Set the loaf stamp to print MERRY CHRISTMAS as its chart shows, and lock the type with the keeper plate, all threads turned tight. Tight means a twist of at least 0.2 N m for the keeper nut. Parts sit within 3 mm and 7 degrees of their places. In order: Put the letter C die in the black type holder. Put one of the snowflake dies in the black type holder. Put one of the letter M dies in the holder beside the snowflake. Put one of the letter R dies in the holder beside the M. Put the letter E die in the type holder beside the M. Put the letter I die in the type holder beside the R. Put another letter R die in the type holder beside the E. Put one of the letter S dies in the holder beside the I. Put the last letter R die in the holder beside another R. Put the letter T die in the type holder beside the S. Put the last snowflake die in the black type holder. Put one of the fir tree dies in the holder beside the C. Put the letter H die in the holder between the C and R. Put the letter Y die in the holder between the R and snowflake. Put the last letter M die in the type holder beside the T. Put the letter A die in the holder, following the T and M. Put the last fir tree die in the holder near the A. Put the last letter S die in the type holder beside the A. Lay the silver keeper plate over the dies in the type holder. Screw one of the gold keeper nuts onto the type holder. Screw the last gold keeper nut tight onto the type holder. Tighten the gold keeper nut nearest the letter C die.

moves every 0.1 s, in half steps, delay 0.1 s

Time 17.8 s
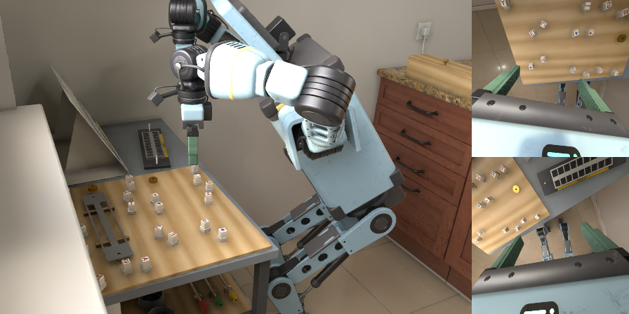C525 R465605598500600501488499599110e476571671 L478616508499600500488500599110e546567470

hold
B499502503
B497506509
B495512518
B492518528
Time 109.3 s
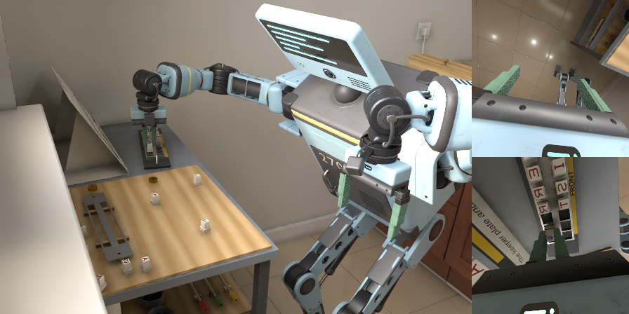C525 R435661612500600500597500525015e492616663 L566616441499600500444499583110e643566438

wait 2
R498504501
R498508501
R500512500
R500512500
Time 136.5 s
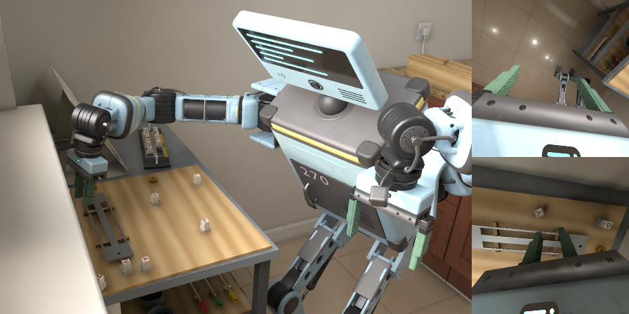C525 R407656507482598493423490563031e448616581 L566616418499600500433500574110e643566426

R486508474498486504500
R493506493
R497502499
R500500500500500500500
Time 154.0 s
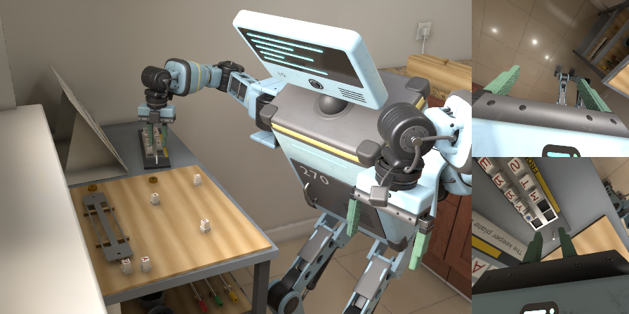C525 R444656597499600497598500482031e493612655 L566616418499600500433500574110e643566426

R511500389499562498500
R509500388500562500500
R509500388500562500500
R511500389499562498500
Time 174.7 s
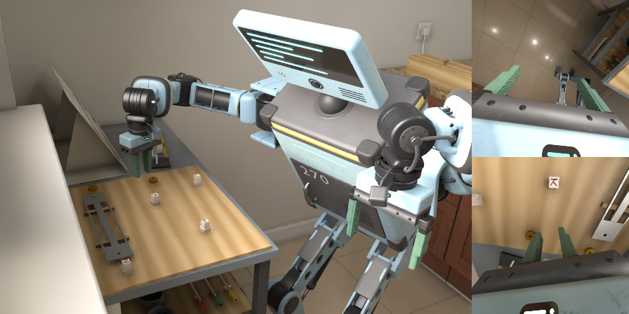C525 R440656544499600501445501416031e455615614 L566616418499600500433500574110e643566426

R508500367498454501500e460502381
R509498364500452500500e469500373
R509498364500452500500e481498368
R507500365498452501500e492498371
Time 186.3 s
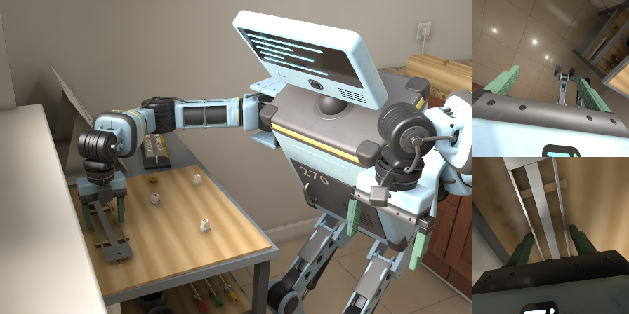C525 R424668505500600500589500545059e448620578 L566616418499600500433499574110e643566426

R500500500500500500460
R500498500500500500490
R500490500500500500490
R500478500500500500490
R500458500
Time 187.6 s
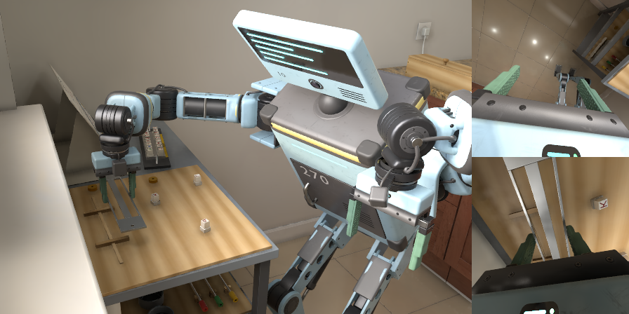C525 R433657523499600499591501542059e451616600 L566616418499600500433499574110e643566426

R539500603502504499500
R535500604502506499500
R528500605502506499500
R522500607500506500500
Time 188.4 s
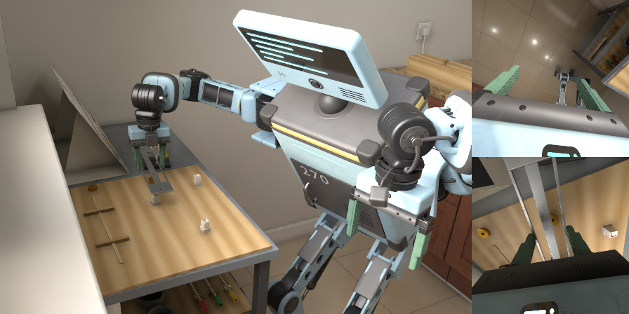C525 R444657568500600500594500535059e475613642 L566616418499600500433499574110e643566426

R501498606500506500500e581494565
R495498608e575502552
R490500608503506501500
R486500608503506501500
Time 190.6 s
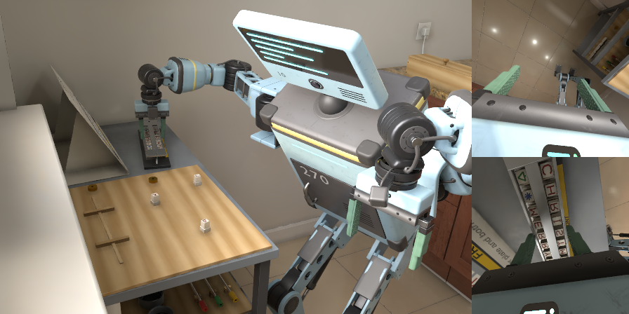C525 R434662630499600500597501525059e506612660 L566616418499600500433499574110e643566426

R500510500
R500510500
R500510500
R500510500
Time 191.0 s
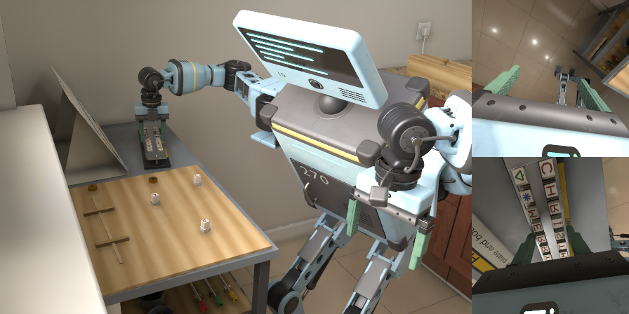C525 R434665630499600500597500525059e506612660 L566616418499600500433499574110e643566426

R500510500
R500510500
R500506500
R500504500
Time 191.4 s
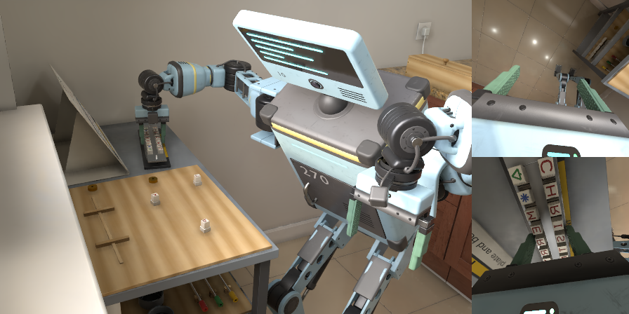C525 R434666630500600500597500525059e506612660 L566616418499600500433499574110e643566426

hold
hold
R500500500
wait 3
R500500500500500500511
hold
hold
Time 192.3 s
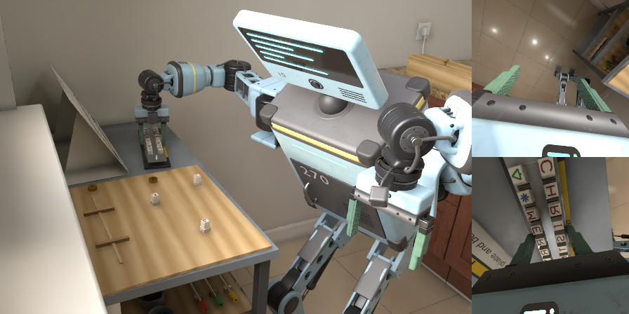C525 R434666630500600500597500525070e506612660 L566616418499600500433499574110e643566426

hold
hold
R500492500
R500482500
R501462497500502500500
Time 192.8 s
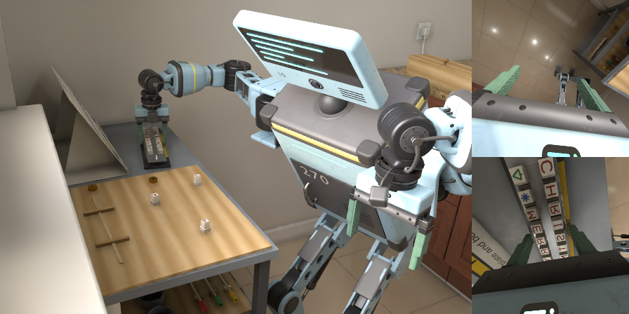C525 R434665630500600500597500525070e506611660 L566616418499600500433499574110e643566426

R504446491500504500474
R506454468500510500500
R510474444500516500500e479502492
R513488419500524500500e469506489
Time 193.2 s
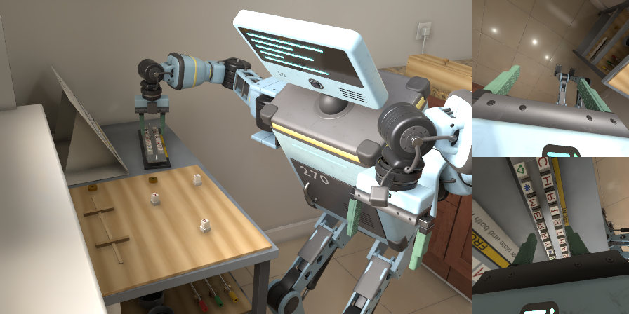C525 R436656623499600500598501518044e504610659 L566616418499600500433500574110e643566426

R515496400499530498500e460506485
R517500392499532498500
R517502392499534498500
R519502391499534498500
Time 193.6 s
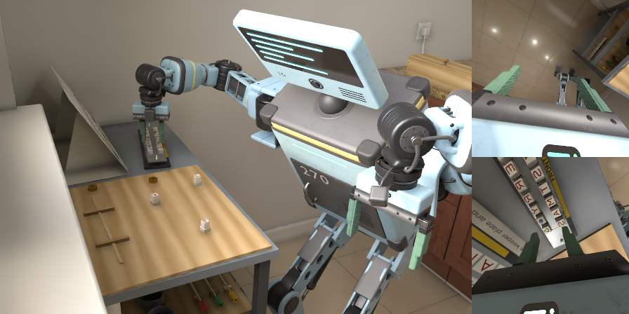C525 R439655601500600501600500494044e493611655 L566616418499600500433500574110e643566426

R518500389498534501500
R516500391498534501500
R518504394499534498500
R516512402499530498500
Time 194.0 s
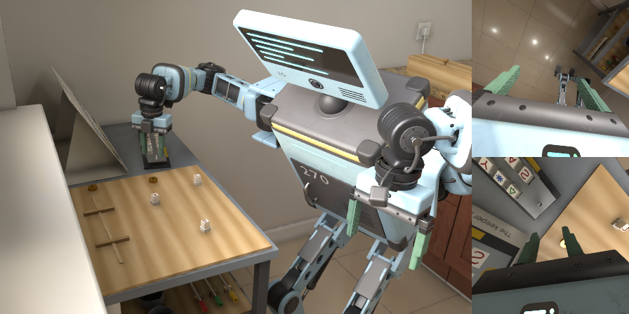C525 R444655577500600500595500469044e478612645 L566616418499600500433500574110e643566426

R513520419500524500500
R507520448498516501500
R505514473497508499500
R502506492
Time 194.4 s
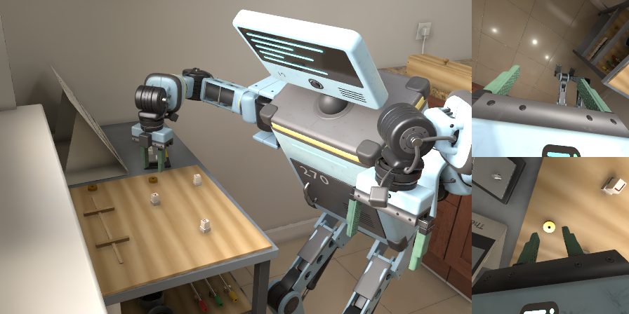C525 R446659565500600500590500457044e470614637 L566616418499600500433500574110e643566426

R501502497500502500500
hold
hold
R498512504
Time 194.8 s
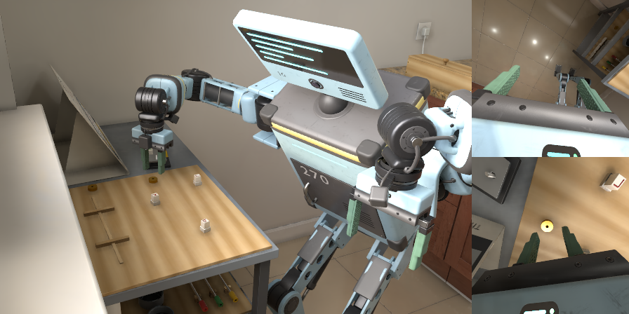C525 R446660564500600500590500456044e470614637 L566616418499600500433499574110e643566426

R494524506
R494534506
R497540502
R498534501
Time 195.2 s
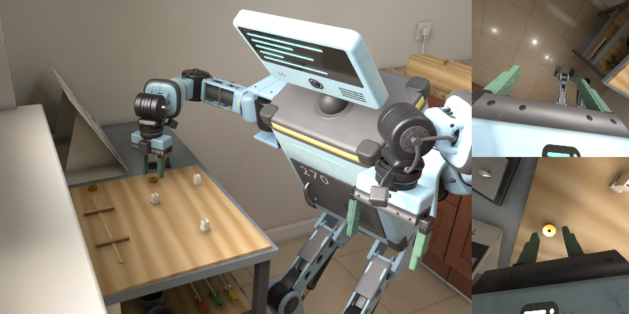C525 R445666565500600500590500456044e471615638 L566616418499600500433499574110e643566426

R498522501500500500460
R500510500500500500460
R500502500500500500463
hold
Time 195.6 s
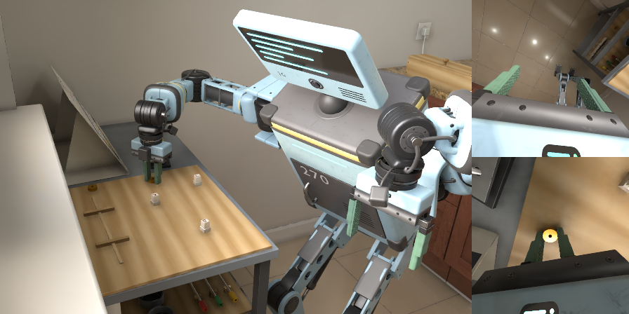C525 R445669565500600500590500456025e471615638 L566616418499600500433499574110e643566426

R500498500
R500490500
R500478500
R501458502
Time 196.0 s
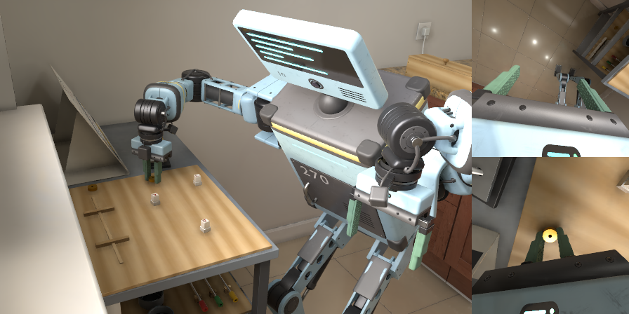C525 R445667565500600500590500456025e471615638 L566616418499600500433499574110e643566426

R500442504500498500500
R497448521500492500500
R493466545500486500500
R486486575500476500500e548492546
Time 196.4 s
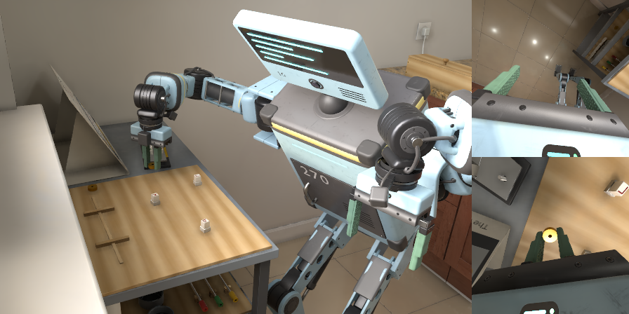C525 R444657570500600500592500461025e474613641 L566616418499600500433499574110e643566426

R482496599500468500500e566494555
R480500610500464500500e573494556
R480500614503462501500e570494548
R480500614503460501500e564494538
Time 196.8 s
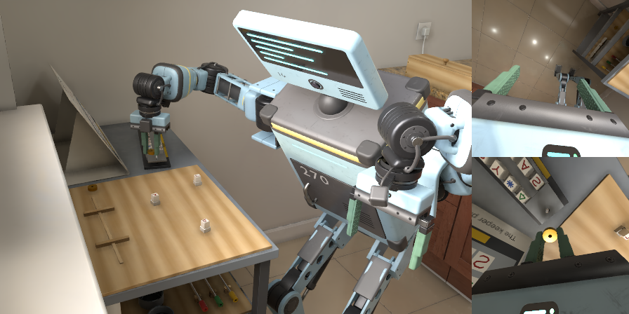C525 R439656593500600500599500487025e488611652 L566616418499600500433499574110e643566426

R479500617501460502500e564494533
R479500617500462500500e554496525
R479500617500462500500e545496519
R478500615503460501500e535498514
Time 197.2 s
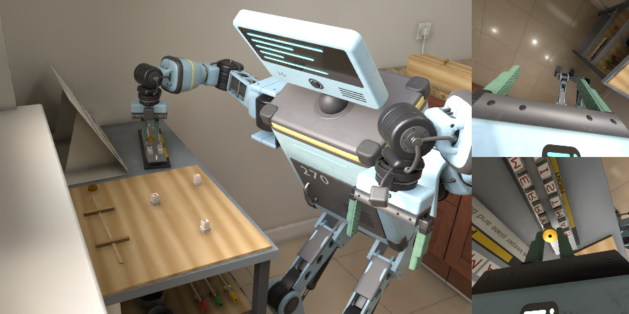C525 R435656619500600499599500516025e501611658 L566616418499600500433499574110e643566426

R478500615503460501500e528500511
R480500614501460502500e519502507
R480500614501462502500e512500504
R479500613503462501500e500500500
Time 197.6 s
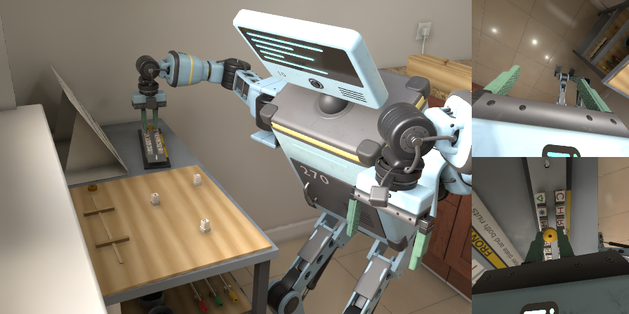C525 R430656644500600499590500544025e505611660 L566616418499600500433499574110e643566426

R479502605503464501500
R485510581503472501500
R489516554501480502500
R492514529501488502500
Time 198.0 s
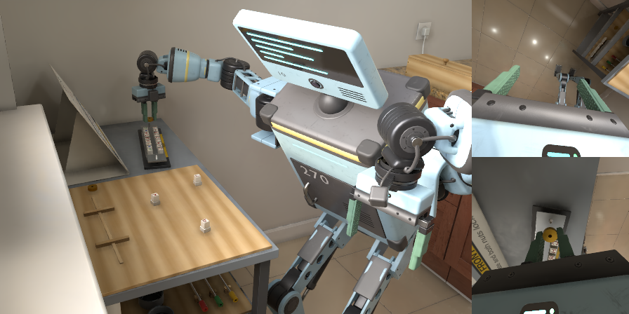C525 R426658662500600500579500562025e504610659 L566616418499600500433499574110e643566426

R496510509
R498506501
hold
hold
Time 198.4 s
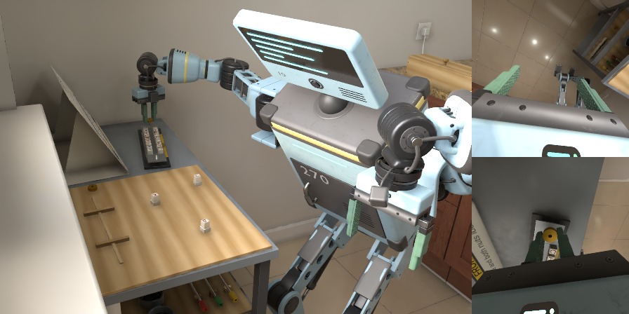C525 R426660664500600500577500563025e503611659 L566616418499600500433499574110e643566426

hold
R499502498
R499506498
R499508498
R499510498
R502510499
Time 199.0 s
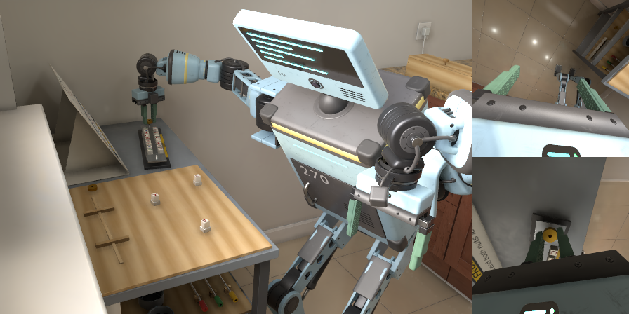C525 R426662663500600500577500563025e503611659 L566616418499600500433499574110e643566426

R500508500
R500508500
R500508500
hold
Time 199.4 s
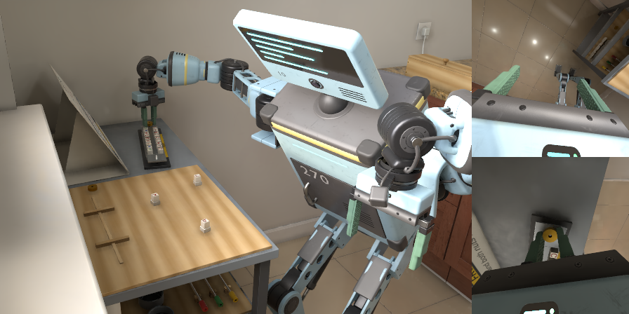C525 R426663663500600500577500563025e503611659 L566616418499600500433499574110e643566426

R500500500
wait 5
R500500500500542500507
R500500500498586501500
R500500500497602499500e500500500
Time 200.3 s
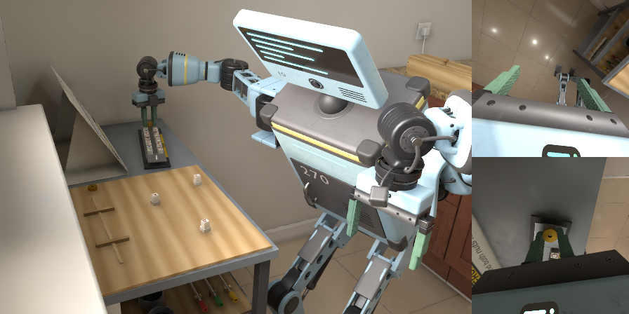C525 R426663663500600500589500545025e503610659 L566616418499600500433499574110e643566426

R500500500497602499500
R500500500499602498500e497502499
R503500501500602500500
R503500501498602501500
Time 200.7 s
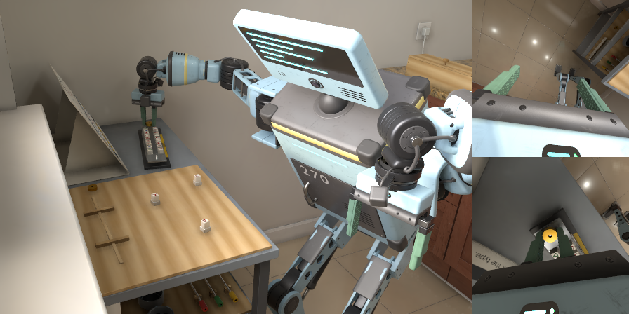C525 R426663663500600500595500470025e503610659 L566616418499600500433500574110e643566426

R503500501497602499500e500498500
R503498501499602498500
R504498500499602498500e503502501
R504498500497602499500
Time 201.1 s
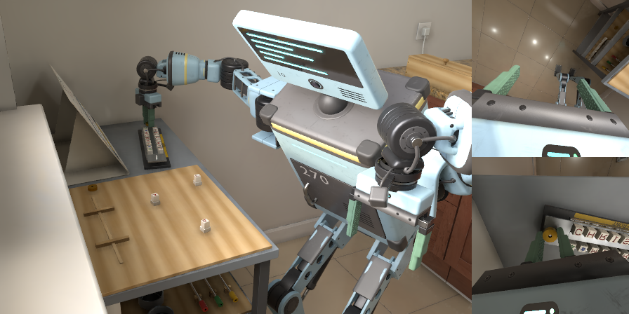C525 R425663663499600501548501412025e504610659 L566616418499600500433500574110e643566426

R503498498496604498500
R503498498498604497500e499498498
R503500498499602498500
R503498498497600499500e503500501
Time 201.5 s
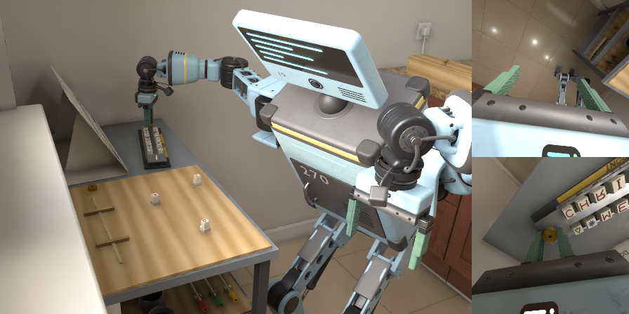C525 R425663664499600501472500404025e503609659 L566616418499600500433500574110e643566426

R503498498497602499500
R503498498496602498500e497500499
R502498496497602499500
R502498496497602499500e503500501
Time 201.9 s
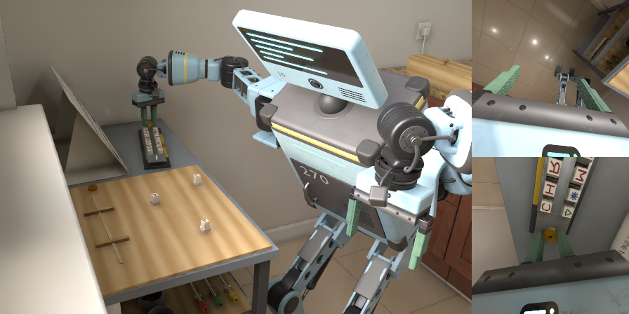C525 R426663664499600500413500450025e503608659 L566616418499600500433500574110e643566426

R502498496497602499500
R502498496497602499500e500498500
R502498496497602499500
R502498496497602499500e500500500
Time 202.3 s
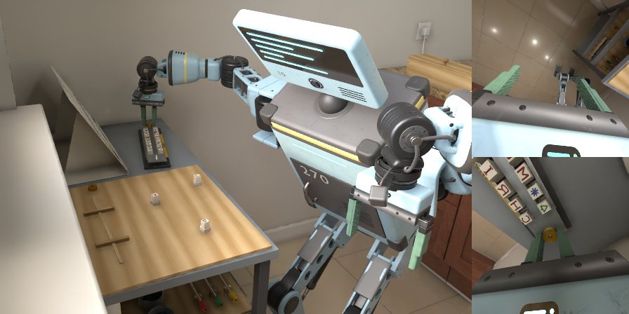C525 R426663664499600501403499525025e504608659 L566616418499600500433500574110e643566426

R501498497497602499500
R500498496497602499500
R500498496497596499500e497500499
R501498497497560499500
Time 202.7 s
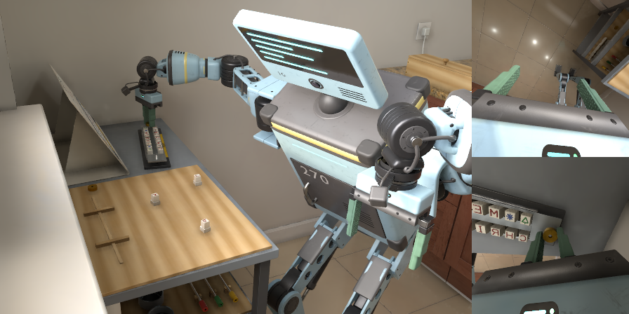C525 R426663664500600501448499585025e503607659 L566616418499600500433500574110e643566426

hold
R501498497498504501500
hold
hold
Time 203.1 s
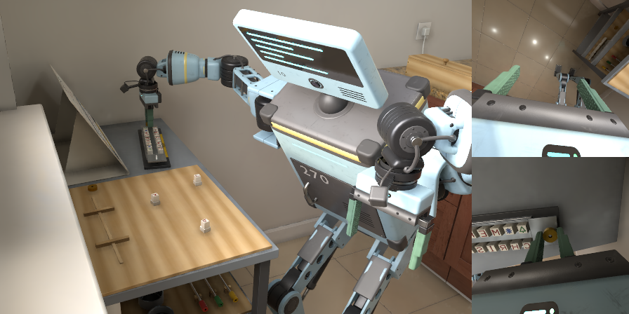C525 R426663664499600500464499593025e504607659 L566616418499600500433500574110e643566426

R500500496500498500510
R498500497500492500509
R499502498500456500500
R500502500500416500500
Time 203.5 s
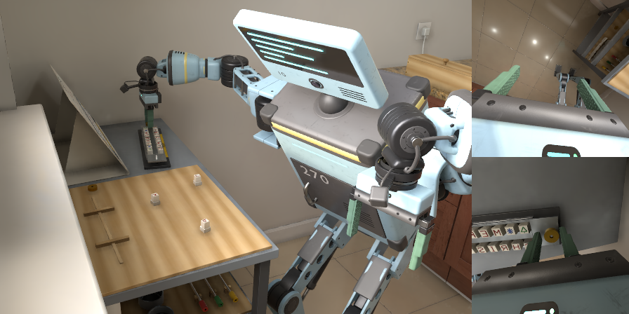C525 R426663663499600500458499591034e503607659 L566616418499600500433499574110e643566426

R500500500502398499500e497504499
R500498500503394501500
R500500500501394502500e498506501
R501500502501396502500
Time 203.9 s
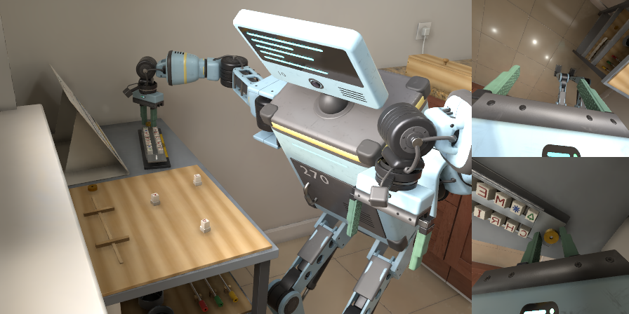C525 R426663663500600500407500537034e503608659 L566616418499600500433499574110e643566426

R500500500503396501500e498508501
R500500500503396501500
R499500498502394499500
R500500500502394499500e497504499
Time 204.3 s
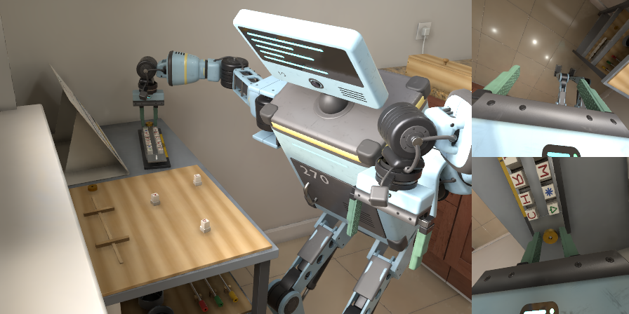C525 R426664663500600500408500460034e503608659 L566616418499600500433499574110e643566426

R500500500501394502500
R501500502501396502500
R501500502502396499500e500506500
R500500500502394499500
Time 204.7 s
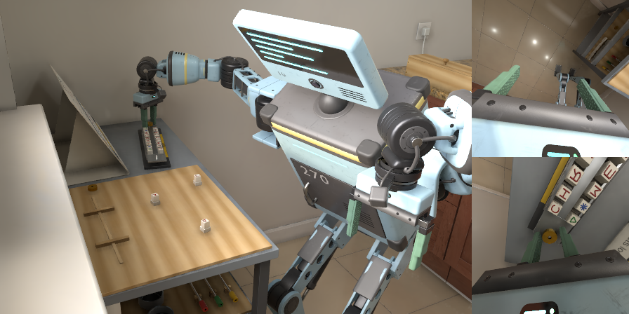C525 R426663663500600500464500407034e503609659 L566616418499600500433499574110e643566426

R499500498501394502500
R500500500501396502500e498506501
R500500500502396499500
R500500500500394500500
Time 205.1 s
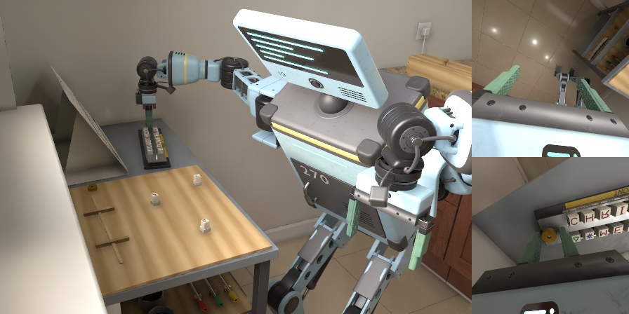C525 R426663663500600500541501409034e503610659 L566617418499600500433499574110e643566426

R500500500500396500500e500502500
R500500500501396502500
R500500500501394502500e498506501
R500500500503394501500
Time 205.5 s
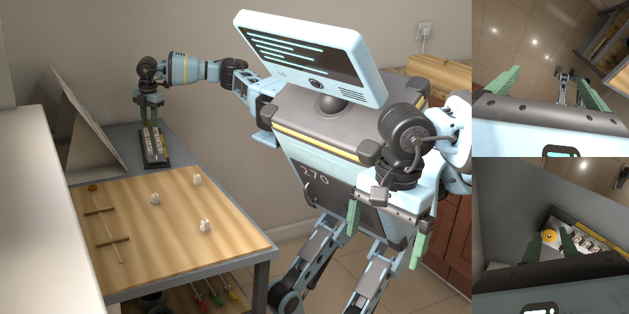C525 R426664663499600500594501466034e503610659 L566616418499600500433499574110e643566426

R500500500503396501500
R500500500502396499500e502504499
R500500500502396499500
R500500500500396500500
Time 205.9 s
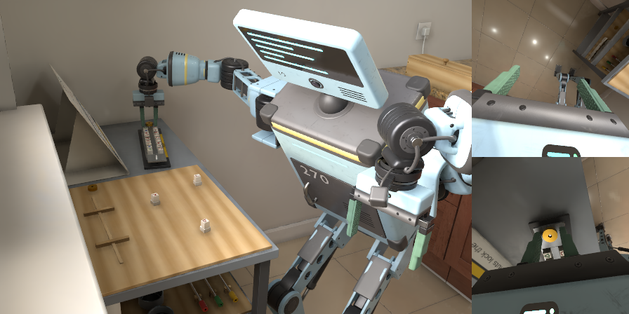C525 R426664663500600500590500543034e503611659 L566617418499600500433499574110e643566426

R500500500500394500500e500504500
R500500500501408502488
R500500500500482500500
R500500500500562500500e500498500
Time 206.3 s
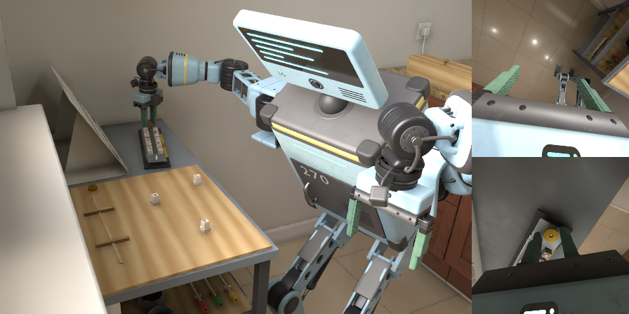C525 R426664663499600500544500590027e503611659 L566616418499600500433499574110e643566426

R499500498500598500500
R499500498499606498500e494502499
R499500498497608499495
R499500498498606501500e503500501
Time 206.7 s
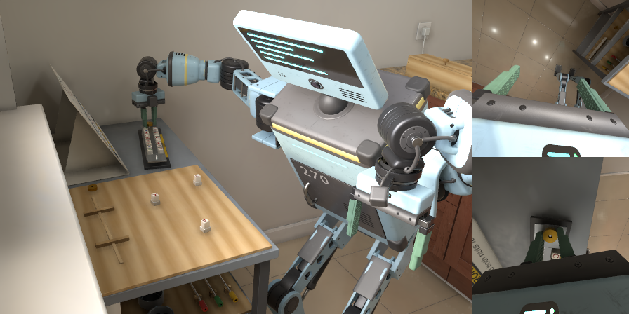C525 R426664663500600501592500539026e503610659 L566616418499600500433499574110e643566426

R499500498498604501500
R499500498497604499500e497500499
R501500497497606499500
R501500497498606501500e506500501
